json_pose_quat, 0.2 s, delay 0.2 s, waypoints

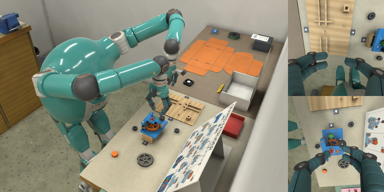R 481 26 1014, 0 1 -100, 100 6 0, 28, tips 0 -23 145, 12 22 146, -12 23 146. L 414 218 986, 0 0 -100, 11 -99 0, 36, tips 0 27 129, 12 -25 131, -12 -26 130. Base. Camera 937 -683 1783, -46 62 -64, 80 61 1
{"right": {"position": [0.481, 0.026, 1.014], "rotation": [0.004, -0.686, -0.727, -0.001], "gripper": 0.028, "thumb": [0.000, -0.023, 0.145], "index": [0.012, 0.022, 0.146], "middle": [-0.012, 0.023, 0.146]}, "left": {"position": [0.414, 0.218, 0.986], "rotation": [0.001, 0.998, 0.055, 0.002], "gripper": 0.036, "thumb": [0.000, 0.027, 0.129], "index": [0.012, -0.025, 0.131], "middle": [-0.012, -0.026, 0.130]}, "base": [0.000, 0.000, 0.000]}

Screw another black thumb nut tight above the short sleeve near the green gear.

{"right": {"position": [0.443, 0.009, 1.004], "rotation": [0.007, -0.409, -0.913, 0.000], "gripper": 0.030, "thumb": [0.000, -0.024, 0.146], "index": [0.012, 0.023, 0.146]}, "left": {"position": [0.415, 0.217, 0.986], "rotation": [0.000, 0.998, 0.055, 0.003], "gripper": 0.037, "index": [0.012, -0.025, 0.130], "middle": [-0.012, -0.026, 0.131]}, "base": [0.000, -0.001, 0.000]}
